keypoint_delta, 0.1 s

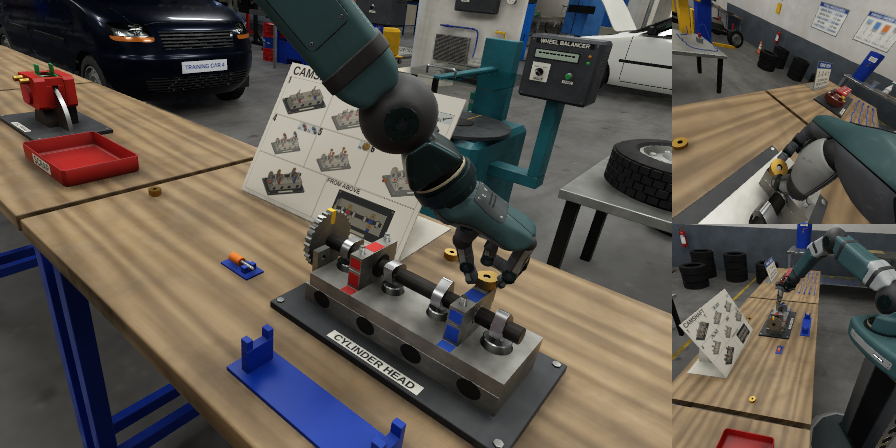R 203 301 485, 13 95 28, 92 0 -40, 8, tips 9 31 123, 15 63 125, 7 45 63. Base. Camera 1279, 3 45 89, 100 -7 0

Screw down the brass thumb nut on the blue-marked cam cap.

R488505489528491516512491518t512528489i505472488m500500500 B500500500
